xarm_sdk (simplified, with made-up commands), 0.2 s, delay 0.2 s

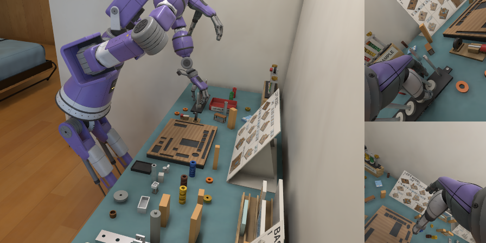R 462 -26 1304, 0 0 -100, 100 0 0, 96, tips 15 -12 123, 21 106 124, 4 106 125, -13 107 122. L 388 365 849, 0 0 -100, -95 30 0, 44, tips 15 -18 124, 24 -76 125, 6 -77 125, -10 -40 62. Base. Camera 688 -1196 1552, -21 86 -47, 96 27 6
right.set_servo_cartesian([462.2, -25.8, 1304.1, -180.0, -0.1, 90.0])
right.set_gripper_position(850)
right.move_thumb(14.9, -12.0, 123.1)
right.move_index(21.1, 105.6, 124.2)
right.move_middle(3.9, 106.3, 125.3)
right.move_ring(-12.5, 106.7, 121.6)
left.set_servo_cartesian([388.4, 364.8, 849.0, -179.9, 0.0, -107.7])
left.set_gripper_position(385)
left.move_thumb(15.1, -18.0, 124.0)
left.move_index(24.0, -75.7, 125.2)
left.move_middle(6.3, -77.3, 125.2)
left.move_ring(-9.8, -39.7, 62.0)
base.move(0.0, 0.0, 0.0)

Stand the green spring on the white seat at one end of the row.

right.set_servo_cartesian([461.9, -25.9, 1304.0, -180.0, -0.1, 90.0])
left.set_servo_cartesian([391.6, 366.7, 928.1, -180.1, -0.1, -107.5])
left.set_gripper_position(376)
left.move_thumb(14.9, -19.0, 123.9)
left.move_index(23.6, -74.7, 125.2)
left.move_middle(6.3, -74.3, 125.2)
left.move_ring(-9.8, -40.4, 66.0)
base.move(-0.1, -0.1, 0.0)
